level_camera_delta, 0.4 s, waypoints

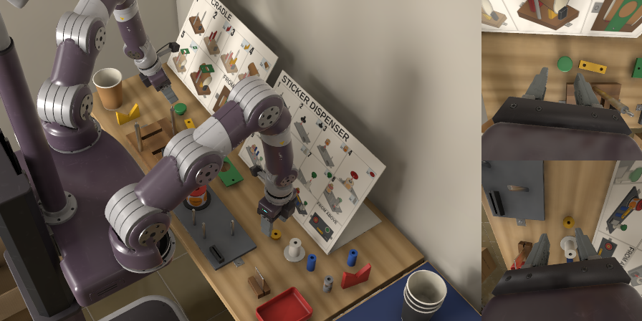R 78 1416 987, -4 100 2, 66 1 75, 51. L -225 1411 1468, 31 94 13, 41 -1 -91, 52. Base. Camera 1504, 0 76 65, 100 1 0

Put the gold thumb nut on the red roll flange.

R505531518498477496500 L507522504502497500500 B500500500
